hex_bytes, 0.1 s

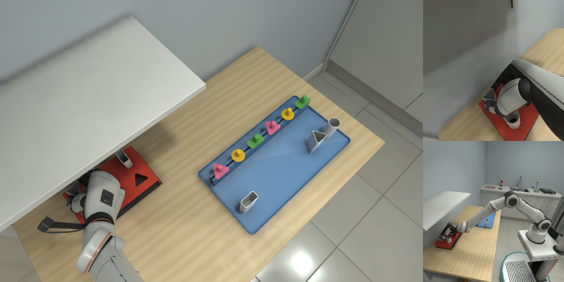R -402 750 232, -74 64 22, 31 3 95, 20, tips 21 36 177, 21 92 178, 9 62 97, -14 58 87, -31 57 79. Base. Camera 839, -2 89 46, 100 2 0

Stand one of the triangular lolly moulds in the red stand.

8097FF7F8800800800DC17FA7E080680081A806800800800800800800800800800800800800
